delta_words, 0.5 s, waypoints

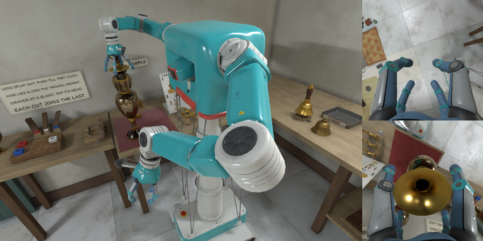R -358 300 1050, -1 100 -1, -100 -1 -1, 126, tips 0 -73 123, 73 0 123, 0 73 123, -74 0 123. L -171 531 420, -32 94 -12, -72 -16 68, 56, tips 0 35 123, 34 0 123, 0 -34 123, -34 0 123. Base. Camera 735, -5 53 85, 100 9 0

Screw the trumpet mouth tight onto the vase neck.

R right 2 up 62 near 37 tipnear 2 tipleft 6t500500500i500500500m500500500r501500500 L right 0 open 1t500500500i500500500m500500500r500500500
